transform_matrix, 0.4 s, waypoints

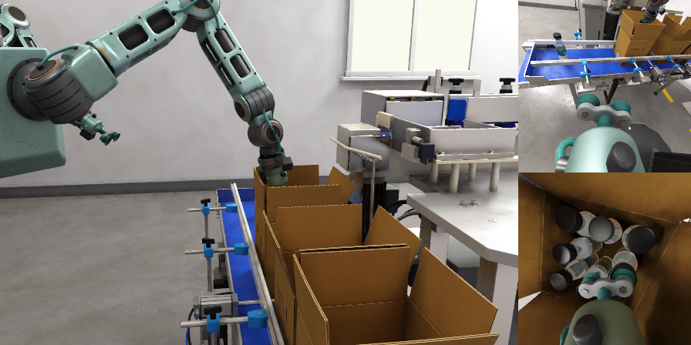R 484 -504 209, 14 -20 -97, -95 25 -19, 0. L 409 85 324, 36 -75 -55, -92 -39 -7, 40. Camera -417 -1115 578, 77 59 -25, 61 -80 0
right matrix: -0.277 -0.951 0.137 0.484 -0.948 0.247 -0.203 -0.504 0.159 -0.186 -0.970 0.209; gripper: 0.000
left matrix: 0.162 -0.920 0.356 0.409 -0.534 -0.385 -0.753 0.085 0.830 -0.069 -0.554 0.324; gripper: 0.040

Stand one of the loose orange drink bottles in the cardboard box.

right matrix: -0.282 -0.946 0.163 0.484 -0.946 0.245 -0.214 -0.503 0.163 -0.214 -0.963 0.196
left matrix: 0.161 -0.920 0.356 0.409 -0.534 -0.385 -0.753 0.086 0.830 -0.069 -0.553 0.324
